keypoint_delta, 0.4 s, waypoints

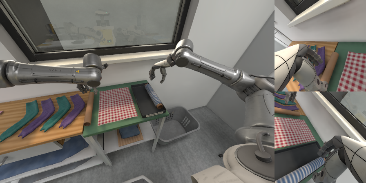R 131 331 521, 1 100 0, -76 1 65, 53, tips 13 17 134, 25 86 135, 6 87 135, -11 86 131. L -294 375 453, 1 100 0, 93 0 -38, 56, tips 13 -17 134, 25 -88 136, 7 -90 135, -11 -92 131. Base. Camera 511, 0 64 77, 100 0 0

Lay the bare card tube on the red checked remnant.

R445564468498501506503500497t500500500i500499500m500498500r500500500 L462548480512500534486500465t499506500i500497500m500498500r500500500 B500500500
